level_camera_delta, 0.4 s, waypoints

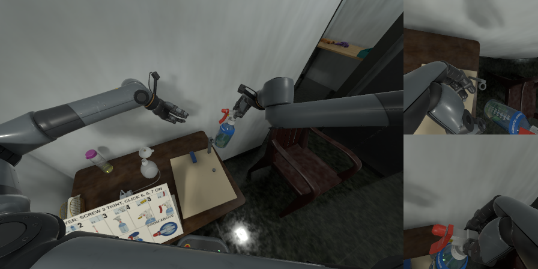R 146 375 450, -38 92 9, 26 2 97, 11, tips 14 35 122, 25 61 125, 6 64 126, -13 54 121. L -81 400 461, 91 38 -14, 27 -82 -50, 46, tips 17 -15 124, 26 -78 125, 6 -78 125, -13 -40 66. Base. Head 6 49. Camera 804, 0 75 66, 100 0 0

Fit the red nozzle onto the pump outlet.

R503498500500500500489t506528487i499481492m500489496r500498499 L503521504528540510500t500500500i500500500m500500501r500500500 B500500500 E500500
